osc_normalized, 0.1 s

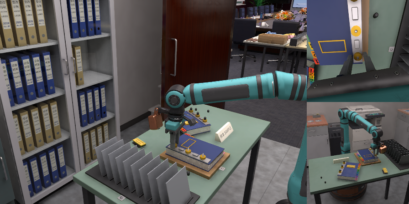R 494 301 79, 0 0 -100, -41 91 0, 32. Base. Camera -248 1011 695, 72 -58 -38, -62 -78 0

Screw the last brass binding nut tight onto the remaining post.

[0.002, -0.001, 0.005, -0.003, -0.001, 0.328, 0.42, 0.000, 0.000, 0.000]
